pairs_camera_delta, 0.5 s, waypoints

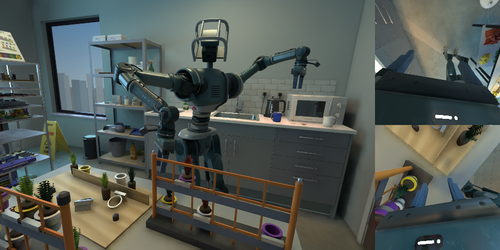R -106 161 724, -18 97 17, -41 -23 88, 50. L 695 -241 1163, -3 98 22, -70 13 -70, 110. Base. Camera 482, 3 -98 -22

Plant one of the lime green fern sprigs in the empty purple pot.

R: position x=-200 y=-18 z=+20 rotation rx=+5.1 ry=+28.8 rz=+9.9 | L: position x=+0 y=+0 z=+0 | base forward=+0 left=+0 turn_left=+0.0
